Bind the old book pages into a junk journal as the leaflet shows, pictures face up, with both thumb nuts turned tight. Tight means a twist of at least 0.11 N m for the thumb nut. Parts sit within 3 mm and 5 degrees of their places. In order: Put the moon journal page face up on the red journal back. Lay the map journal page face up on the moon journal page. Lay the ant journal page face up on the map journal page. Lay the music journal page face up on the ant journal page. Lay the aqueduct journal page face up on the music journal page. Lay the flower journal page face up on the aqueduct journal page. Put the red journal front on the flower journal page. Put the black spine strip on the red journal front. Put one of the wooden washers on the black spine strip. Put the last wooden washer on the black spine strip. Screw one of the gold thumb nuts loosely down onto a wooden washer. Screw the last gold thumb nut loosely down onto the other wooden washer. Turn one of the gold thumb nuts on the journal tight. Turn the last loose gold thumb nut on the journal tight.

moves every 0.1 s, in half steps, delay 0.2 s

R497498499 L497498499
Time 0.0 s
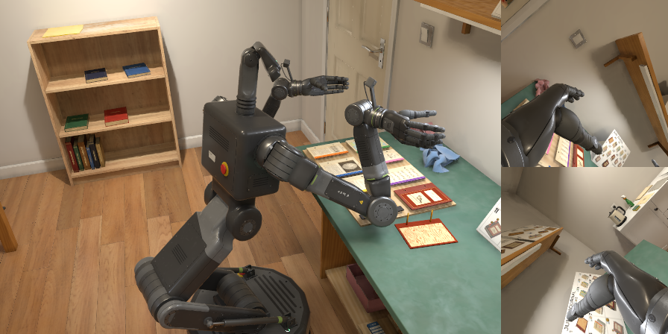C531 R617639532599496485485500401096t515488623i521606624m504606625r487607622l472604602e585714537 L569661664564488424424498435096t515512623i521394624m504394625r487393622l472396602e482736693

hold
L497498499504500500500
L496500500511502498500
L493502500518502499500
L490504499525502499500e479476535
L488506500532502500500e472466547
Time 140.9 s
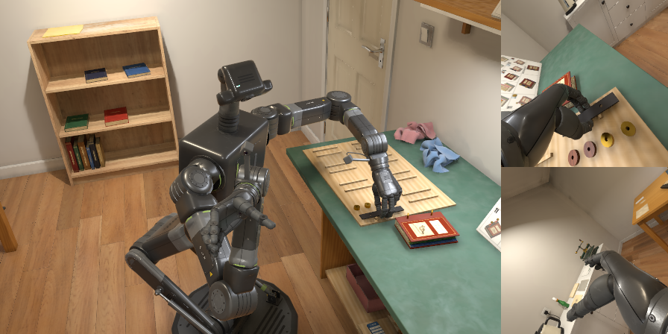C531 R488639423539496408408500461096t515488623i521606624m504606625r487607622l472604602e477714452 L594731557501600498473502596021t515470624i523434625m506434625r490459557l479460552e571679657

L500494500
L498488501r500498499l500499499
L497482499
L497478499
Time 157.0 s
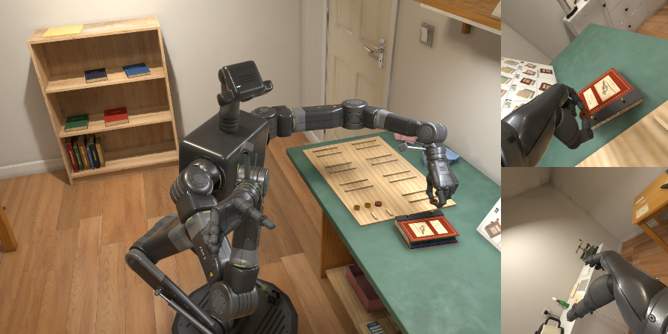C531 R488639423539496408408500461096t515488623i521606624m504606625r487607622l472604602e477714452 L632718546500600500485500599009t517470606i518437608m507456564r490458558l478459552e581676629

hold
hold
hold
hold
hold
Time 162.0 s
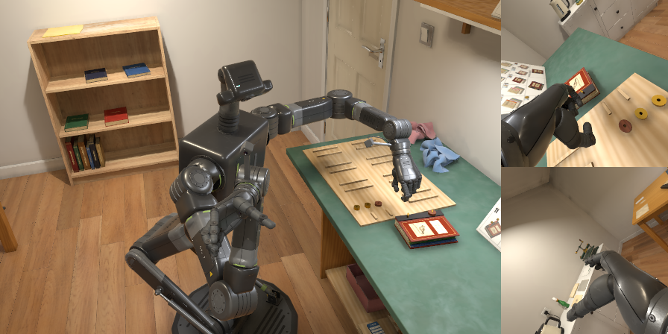C531 R488639423539496408408500461096t515488623i521606624m504606625r487607622l472604602e477714452 L607723564501600500485500599022t517479607i517428608m507456574r490460566l479461560e571677657

L466510522
L481506511
L491502505
hold
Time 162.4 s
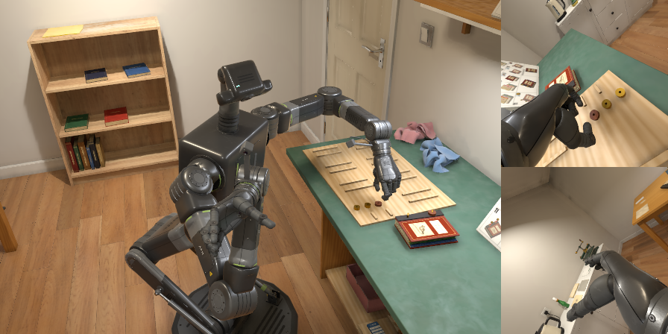C531 R488639423539496408408500461096t515488623i521606624m504606625r487607622l472604602e477714452 L596727572500600500485500599022t517479607i517428608m507456574r490460566l479461560e564678668

hold
hold
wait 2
L499508494
L500520488
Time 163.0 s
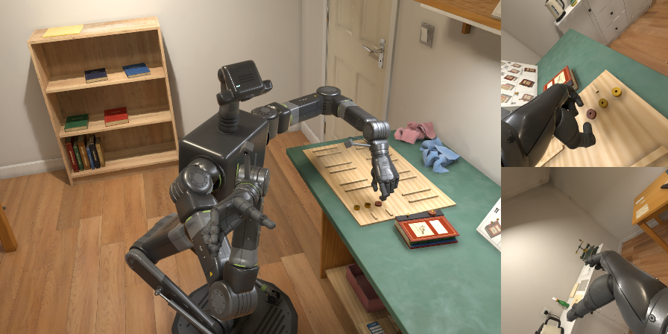C531 R488639423539496408408500461096t515488623i521606624m504606625r487607622l472604602e477714452 L595728573500600500485500599022t517479607i517428608m507456574r490460566l479461560e563678668

L500526488
L499526494
L499524498
L498520501
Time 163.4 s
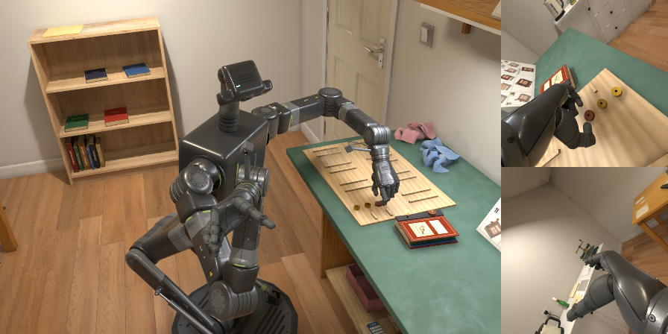C531 R489639423539496408408500461096t515488623i521606624m504606625r487607622l472604602e477714452 L595732571500600500486500599022t517479607i517428608m507456574r490460566l479461560e564680667

L498514501
L498506501
hold
L498500501
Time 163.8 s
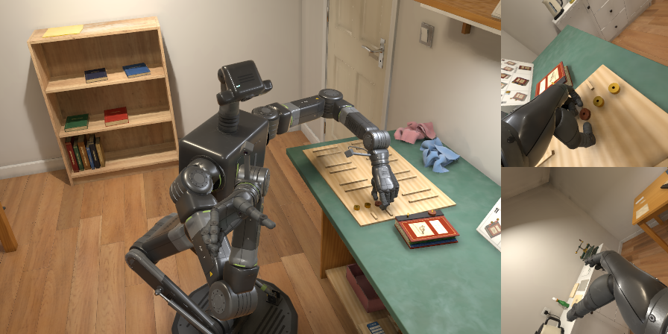C531 R488639423539496408408500461096t515488623i521606624m504606625r487607622l472604602e477714452 L595736571500600500485500599022t517479607i517428608m507456574r490460566l479461560e564681666

Lt500497500i500503500
Lt500495500i500505500
hold
L498496501i500505500
Lt500498500i500505500
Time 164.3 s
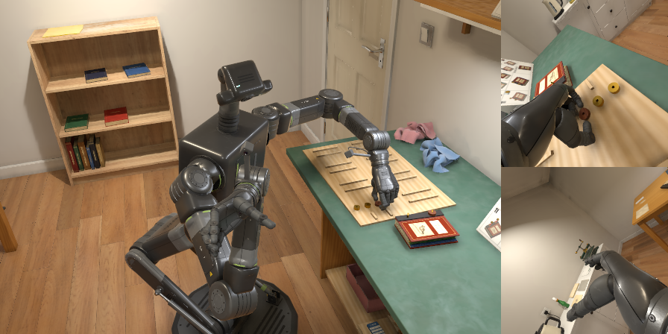C531 R488639423539496408408500461096t515488623i521606624m504606625r487607622l472604602e477714452 L595736571500600500485500599016t517475607i517432608m507456574r490460566l479461560e564681666

Li501505500
Lt501498500i501505500
Lt501497500i501505500
Lt500500499i500501499
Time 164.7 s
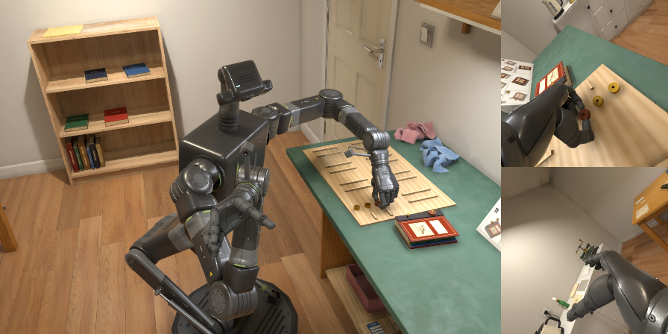C531 R488639423539496408408500461096t515488623i521606624m504606625r487607622l472604602e477714452 L595736571500600500485500599012t517473607i518437608m507456574r490460566l479461560e564681666

Lt500498498i500502498m500500498r500500498l500500498
Lt500497498i500503498m500500497r500500497l501500497
Lt500496499m500500497
Li501504499m500500497r500500497l501499497
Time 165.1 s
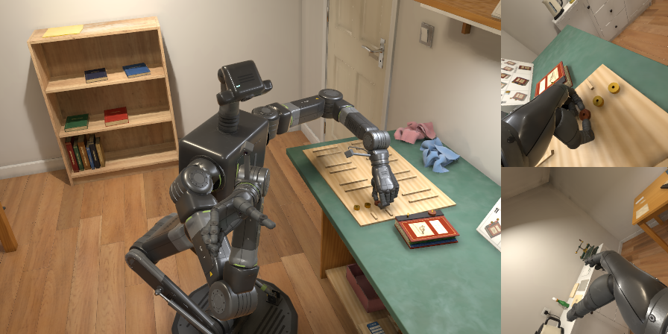C531 R488639423539496408408500461096t515488623i521606624m504606625r487607622l472604602e477714452 L595736571500600500485500599010t517472606i518438607m507456574r490460565l478461559e564681666

L500496500i501505498m500500497r500500497e502492499
L500494500m500500497l500500498
L498488501m500500497r500500497l500500498
L496482500
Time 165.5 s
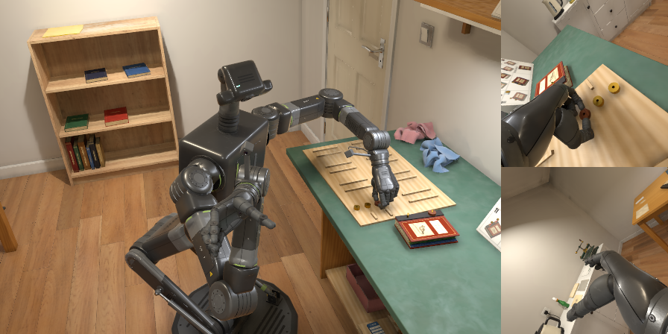C531 R488639423539496408408500461096t515488623i521606624m504606625r487607622l472604602e477714452 L596736571500600500485500599009t518471606i518437608m507456570r490460561l479460555e564680666

L497470499m500500497r500499498l500499498
L497466499
L500476500
Lm500499499r500499499l500499499
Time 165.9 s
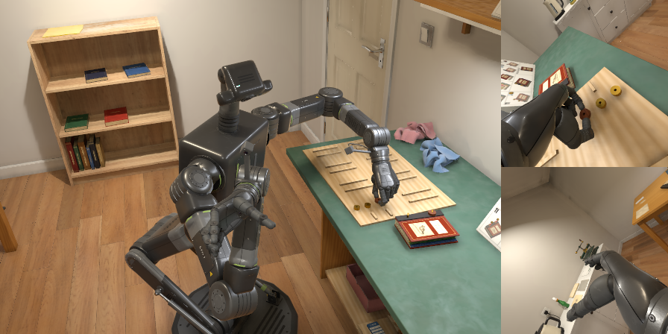C531 R488639423539496408408500461096t515488623i521606624m504606625r487607622l472604602e477714452 L595732571500600500485500599009t518470606i518437608m507456566r490460559l479460553e564679667

L498496501
hold
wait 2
L504484491
L510468478
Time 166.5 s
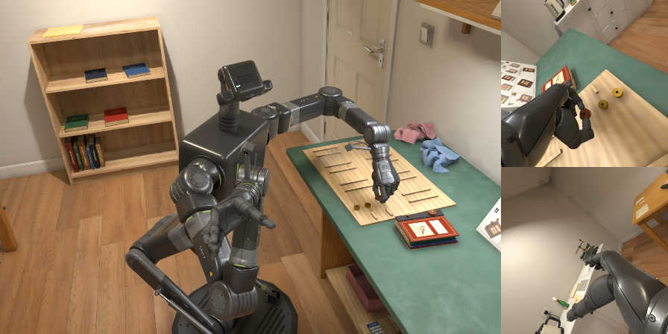C531 R488639423539496408408500461096t515488623i521606624m504606625r487607622l472604602e477714452 L595730571500600500485500599009t518470606i518437608m507455565r490458558l478459552e564679667

L521452460
L529448446
L538458431
L543474424e541490423
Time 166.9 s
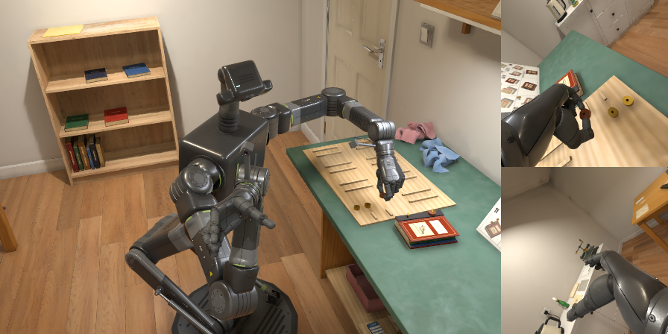C531 R488639423539496408408500461096t515488623i521606624m504606625r487607622l472604602e477714452 L600722564500600500485500599009t518470606i518437608m507455565r490458558l478459552e569677660

L543488424
L539494428499498498500
L529498446
L518496464
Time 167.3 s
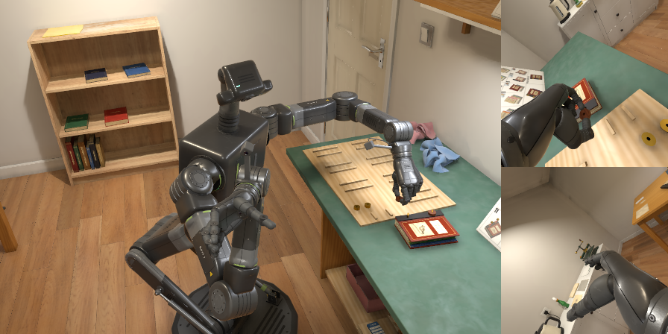C531 R489639423539496408408500461096t515488623i521606624m504606625r487607622l472604602e477714452 L608719551500600500486500599009t518470606i518437608m507455565r490458558l478459552e576676648

L510496482
L506498490
hold
Lt498499499r500499499
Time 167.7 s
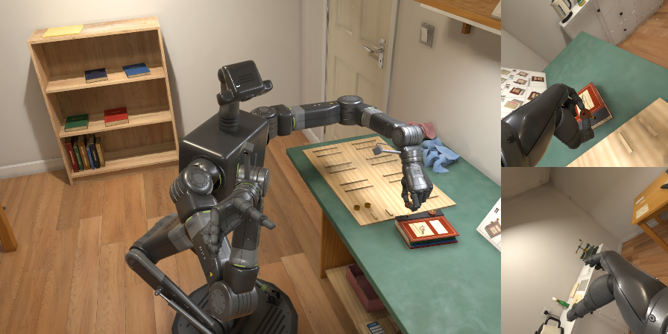C531 R488639423539496408408500461096t515488623i521606624m504606625r487607622l472604602e477714452 L612719544500600500485500599009t518470606i518437608m507455565r490458558l478459552e579676639

hold
hold
hold
hold
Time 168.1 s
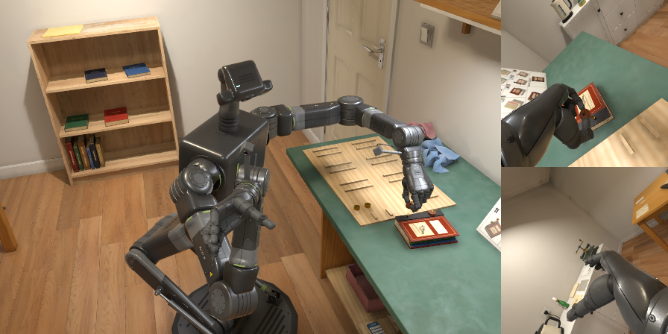C531 R488639423539496408408500461096t515488623i521606624m504606625r487607622l472604602e477714452 L612719543500600500485500599010t517471606i518437608m507455565r490458557l478459552e579676638

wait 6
L498510501
L498522501
L498526501
L498520501
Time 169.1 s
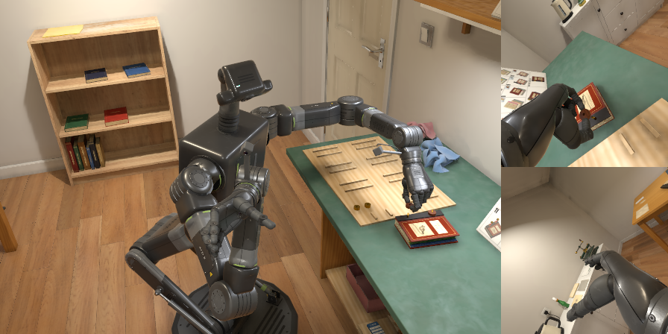C531 R488639423539496408408500461096t515488623i521606624m504606625r487607622l472604602e477714452 L612719543500600500485500599010t517471606i518437608m507455565r490458557l478459552e579677638

L498516501
L498512501
L498510501
L498508501
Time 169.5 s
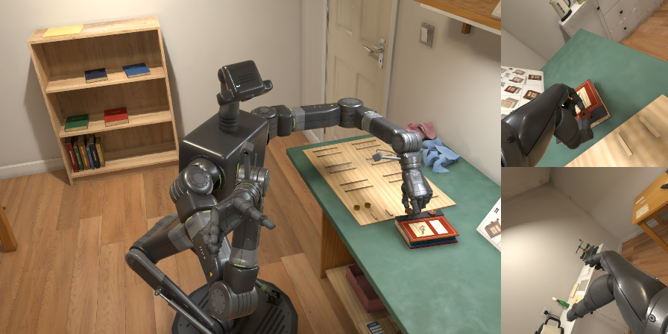C531 R488639423539496408408500461096t515488623i521606624m504606625r487607622l472604602e477714452 L612724543500600500485500599010t517471606i518437608m507455565r490458557l478459552e579679638

hold
L498500501
hold
hold
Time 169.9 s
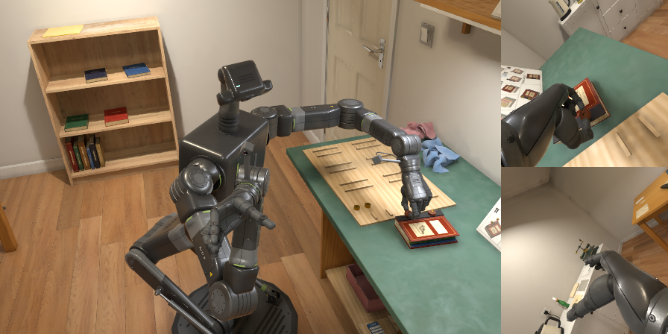C531 R488639423539496408408500461096t515488623i521606624m504606625r487607622l472604602e477714452 L612726543500600500485500599010t517471606i518437608m507455565r490458557l478459552e579680638

L498508501
L498516501t500499500i501504498
Li500502499
Lt500501500i500499500
L498498501
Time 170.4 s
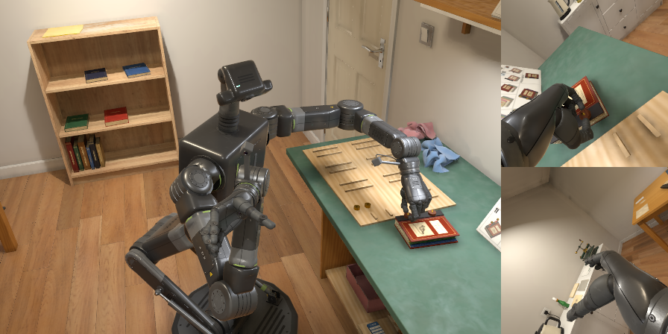C531 R488639423539496408408500461096t515488623i521606624m504606625r487607622l472604602e477714452 L612729543500600500485500599010t517471607i518437608m507455565r490458557l478459552e579681638

Lt500503500i500498500
Li500497500
Lt499506500i499493499m500500501r500501501l500501501
Li499493499m500501505r500501502l501502503
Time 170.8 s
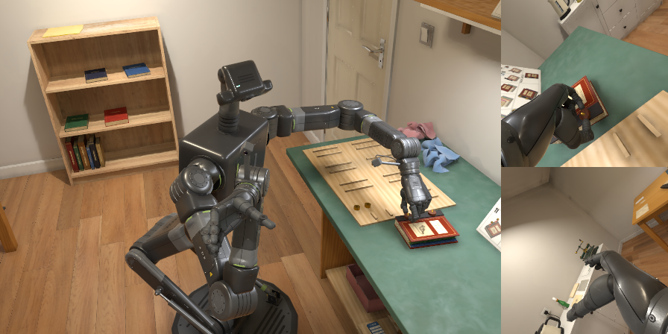C531 R488639423539496408408500461096t515488623i521606624m504606625r487607622l472604602e477714452 L612729543500600500485500599013t517473607i518435608m507455565r490458557l478459552e579681638

Lm500500506r500502507l501502503
Lt500501500m500500506r500501506l501501505
Lm500500505
Lr500500502l500500503
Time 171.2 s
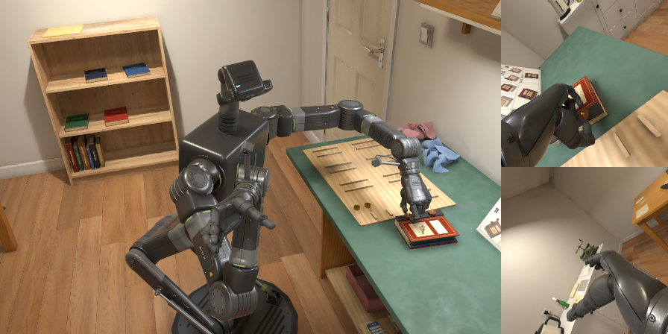C531 R488639423539496408408500461096t515488623i521606624m504606625r487607622l472604602e477714452 L612729543500600500485500599021t516478607i517428607m507456571r490460563l479461556e579681638

Lr500500502l500500502
hold
Ll500500501
hold
L498486501e502488496
L498466501
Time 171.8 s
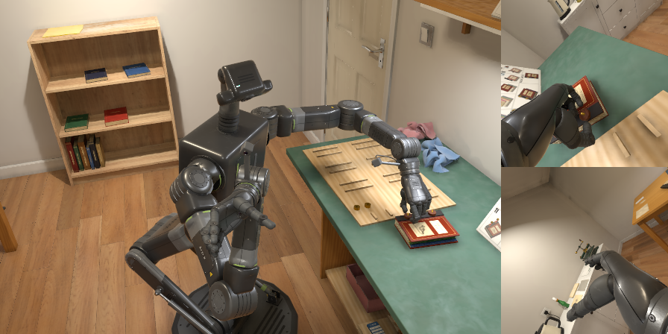C531 R488639423539496408408500461096t515488623i521606624m504606625r487607622l472604602e477714452 L612729543500600500485500599021t516478607i517428607m507456574r490460566l479461559e579681638

L500446500500500500500
L498436501
L498444501
L498470501
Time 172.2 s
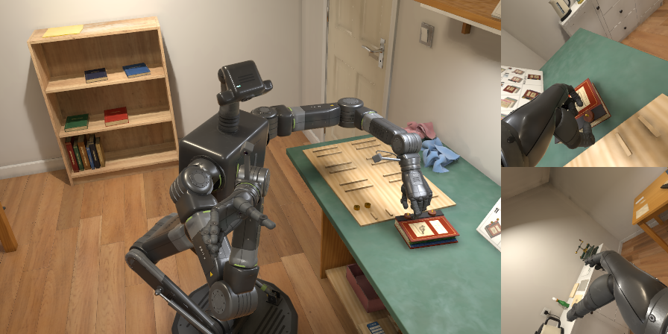C531 R488639423539496408408500461096t515488623i521606624m504606625r487607622l472604602e477714452 L612724543500600500485500599021t516478607i517428607m507456574r490460566l479461559e579678638

hold
hold
Li500500501
Lt501502504i500497506m499501505
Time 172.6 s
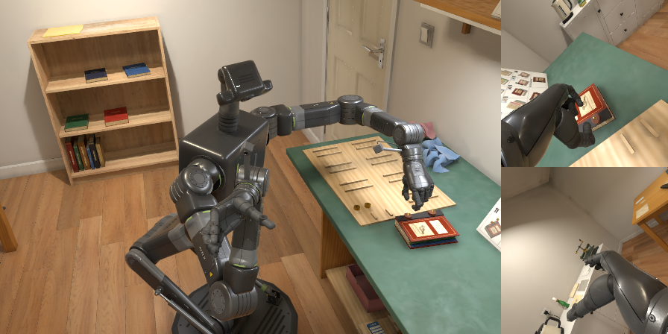C531 R488639423539496408408500461096t515488623i521606624m504606625r487607622l472604602e477714452 L612717543500600500485500599021t516478607i517428607m507456574r490460566l479461559e579676638

Lt501511513i501486515m498495523
Lt503523517i501474516m498478542
Lt499530511i504472509m501445544
Lt499523504i503484502m502447529
Lt497512500i504497501m501460510
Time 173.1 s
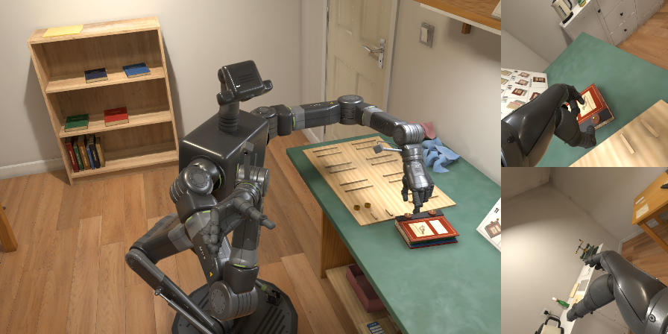C531 R488639423539496408408500461096t515488623i521606624m504606625r487607622l472604602e477714452 L612717543500600500485500599042t518488619i518411622m505453597r490460566l479461559e579676638

Lt498505499i504498500m500482500
Lm500492499
Lt500496501i501504500m500502499
L495496503500492500500t500495501i500504501
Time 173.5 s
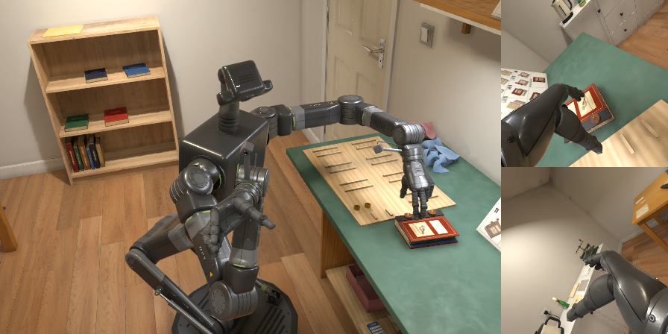C531 R488639423539496408408500461096t515488623i521606624m504606625r487607622l472604602e477714452 L612717543500600500485500599096t515511623i522396625m506397626r490460566l479461559e579676638

L492498507500484500500t500492501i500506501m500507500
L488498512500474500500t500493500i500506500m500505500
L485498514500466500500t500492500i500508500m500508500
L482496513499462498500i500510500m500511500e493484523
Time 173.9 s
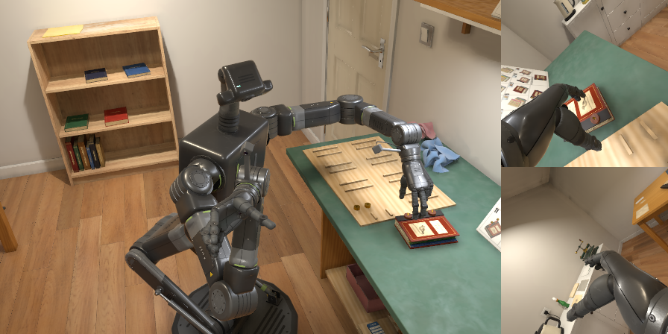C531 R488639423539496408408500461096t515488623i521606624m504606625r487607622l472604602e477714452 L612717544500600500480500598092t515507624i523399625m506400625r490460566l479461559e579675639

L481498516499462498500t500492500i500505500m500507500e493484520
L481498516500462500500t500489500i500508500m500509500
L481500516501462502500t500492500i500506500m500507500
L483498515500462500500t500490500i500511500m500511500
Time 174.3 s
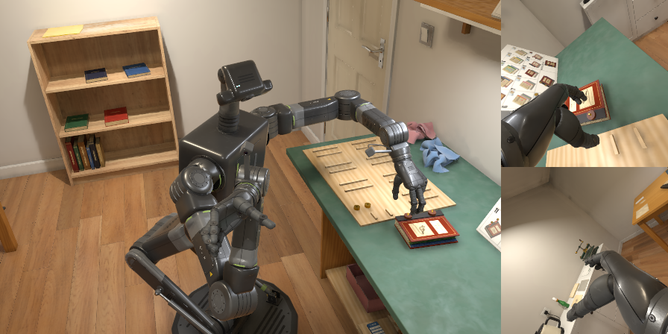C531 R488639423539496408408500461096t515488623i521606624m504606625r487607622l472604602e477714452 L608717547501600500453500588071t515497624i523410626m506411625r490460566l479461559e577672645

L483498515500460500500t500489500i500511500m500512500
L483498515500460500500t500489500i500512500m500512500
L483498515500462500500t500491500i500505500m500505500
L483500515500462500500t500498500i500505500m500504500
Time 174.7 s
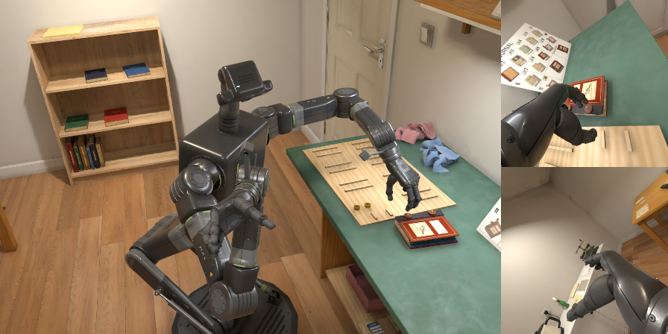C531 R488639423539496408408500461096t515488623i521606624m504606625r487607622l472604602e477714452 L605717549500600500434500575050t515486624i523421626m506422625r490460566l479461559e576672646

L481500516500462500500t500498500e503490489
L480500514500462500500t500497499i500504499m500503499
L482498513500462500500t501483496i499509498m500509497r500500498l500500498
L483498515501460502500t500499500i500501500m500501500r499500500l501500500
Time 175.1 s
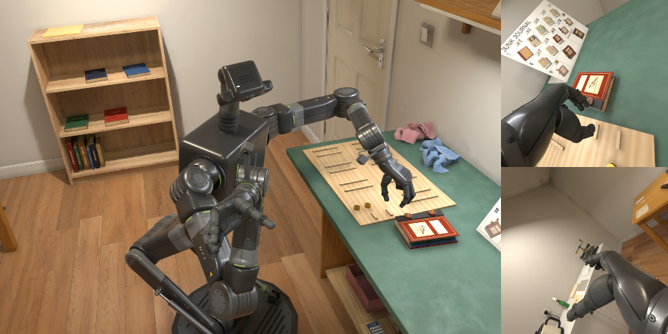C531 R488639423539496408408500461096t515488623i521606624m504606625r487607622l472604602e477714452 L601717553500600500414500551035t515479624i523429626m506429625r490460566l479461559e577670645

L483498515501460502500t500490498i500505499m500505499r500500499l500500499
L481498516502462499500t499508502i501495501m500495502r500500501l500500501
L481498516502462499500r500500501l500500501
L483500515500462500500
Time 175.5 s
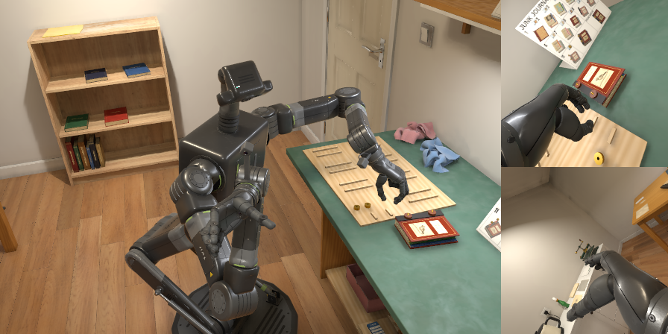C531 R488639423539496408408500461096t515488623i521606624m504606625r487607622l472604602e477714452 L599717555500600500404500529023t516471623i523433625m506433624r490460565l479461559e578670642

L482500513500462500500
L483500515500462500500e506496471
L481500516500462500500e505490474
L481502516501462502500e504484472
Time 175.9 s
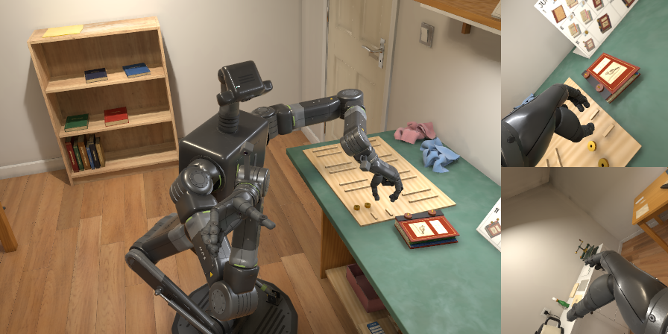C531 R488639423539496408408500461096t515488623i521606624m504606625r487607622l472604602e477714452 L595718558500600500400500503032t515476624i524430625m506430625r490460566l479461559e579670637

L483504515501462502500e503478470
L483506515503460501500e503474470
L483506515502462499500e502474471
L481506516500462500500e500474472
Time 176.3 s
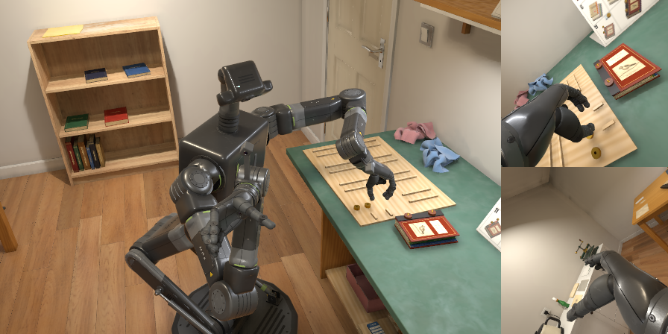C531 R488639423539496408408500461096t515488623i521606624m504606625r487607622l472604602e477714452 L592718560500600500403500475032t515477624i524430625m506430625r490460566l479461560e580667632

L481508516500462500500e500476477
L484506516500462500500e499476475
L483506515500462500500e498476473
L485506514500462500500e498476476
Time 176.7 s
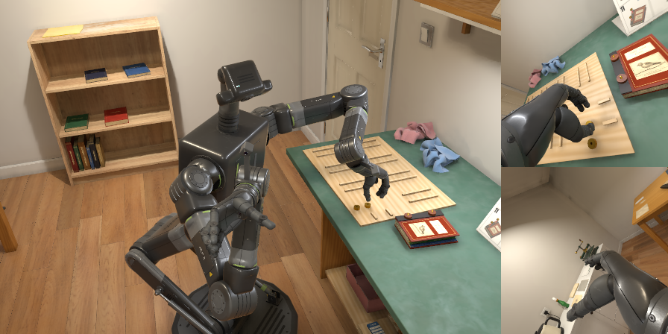C531 R488639423539496408408500461096t515488623i521606624m504606625r487607622l472604602e477714452 L588720563500600500413500450032t515477624i524430625m506430625r490460566l479461560e580662627

L485504514500464500500e497478479
L486504513501472502500e497480488
L492502510501482502500e497482490
L496502505500490500500e497482495
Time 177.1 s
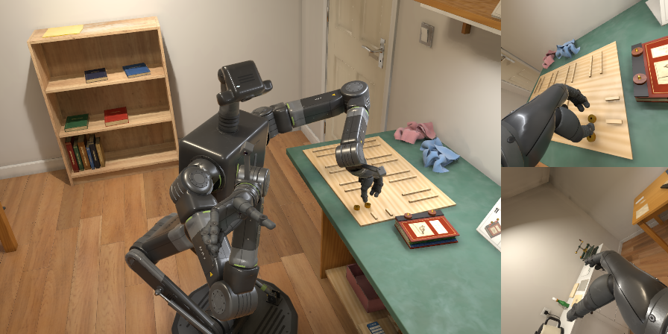C531 R488639423539496408408500461096t515488623i521606624m504606625r487607622l472604602e477714452 L585722566501600500429500429032t515477624i524430625m506430625r490460566l479461560e580657623

L497500502e498488497
L497498502500498500500e498490497
Le499496498
hold
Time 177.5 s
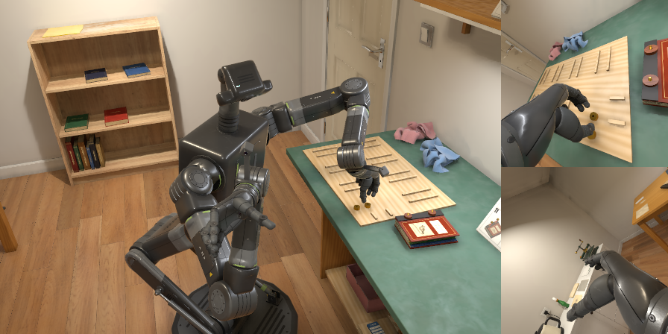C531 R488639423539496408408500461096t515488623i521606624m504606625r487607622l472604602e477714452 L584722567500600500436500423032t515477624i524430625m506430625r490460566l479461560e579654621

hold
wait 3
L500500504
hold
L499498503
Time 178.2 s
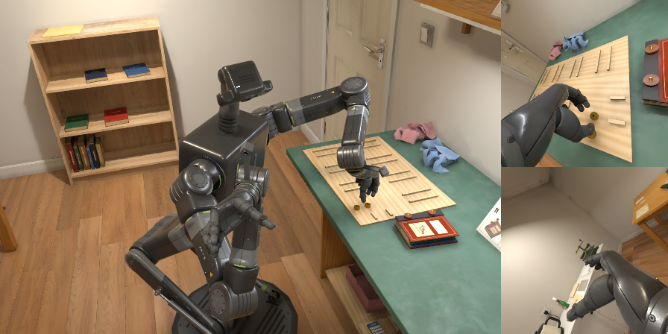C531 R488639423539496408408500461096t515488623i521606624m504606625r487607622l472604602e477714452 L584722567500600500436500423032t515477624i524430625m506430625r490460566l479461560e579654621

hold
hold
L503510505e498492501
L508520509e497490499
L506526510e498494497
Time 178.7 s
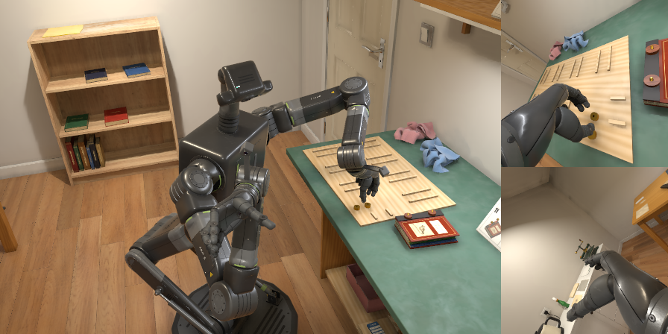C531 R488639423539496408408500461096t515488623i521606624m504606625r487607622l472604602e477714452 L584722567500600500436500423032t515477624i524430625m506430625r490460566l479461560e579654621

L502526508
L499524503
L499522503
L500514500
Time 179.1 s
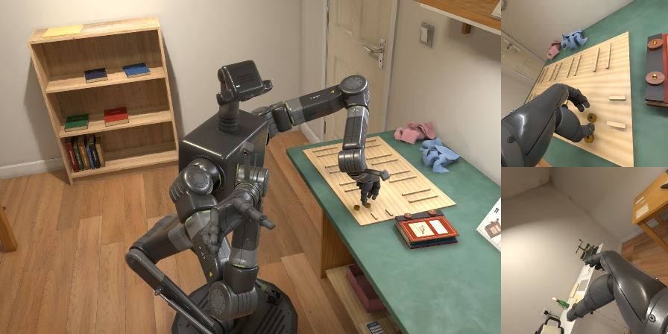C531 R488639423539496408408500461096t515488623i521606624m504606625r487607622l472604602e477714452 L585727568500600500436500423032t515477624i524430625m506430625r490460566l479461560e579653621

L501506502
L498502501
hold
hold
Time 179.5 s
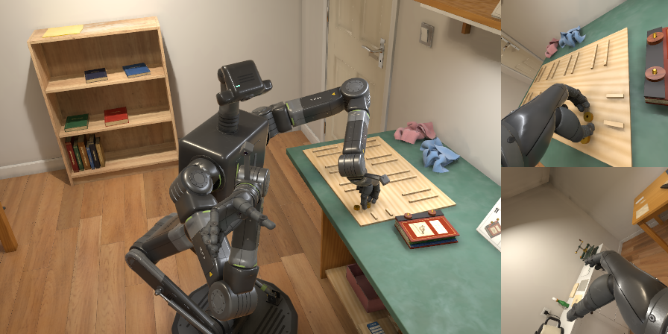C531 R488639423539496408408500461096t515488623i521606624m504606625r487607622l472604602e477714452 L586731568500600500436500423032t515477624i524430625m506430625r490460566l479461560e580655620

Lt500497500i500503500m500503500
Lt500495500i500505500m500505500
Lt500495500i500505500m500505500
Lt500496500i500505500m500505500
Lt500496500i500505500m500505500
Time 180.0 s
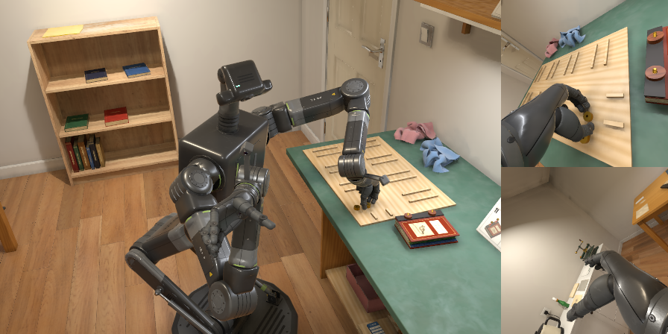C531 R488639423539496408408500461096t515488623i521606624m504606625r487607622l472604602e477714452 L585731568500600500436500423028t515474624i524432625m506432625r490460566l479461560e580655620

Lt500496500i500505500m500505500
Lt500496500i500505500m500505500
Lt500501500i500505500m500505500
Lt500498499i499502499m500501499
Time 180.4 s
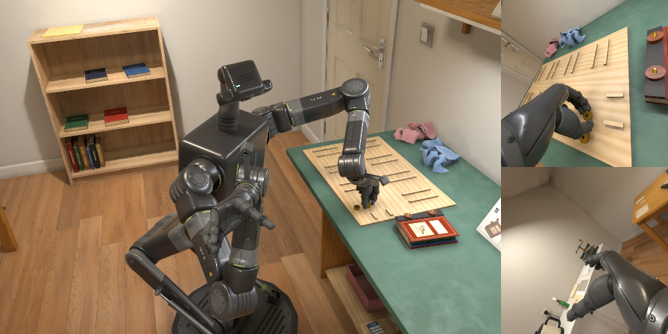C531 R488639423539496408408500461096t515488623i521606624m504606625r487607622l472604602e477714452 L585731568500600500436500423017t515470624i524438626m506438625r490460566l479461560e580655620

L499498503t501493498i499502499m500502498r500500499l500500499
L499496503t501490498r500500497l501500497
Li500503499
Lt500493498m500503499r500500497
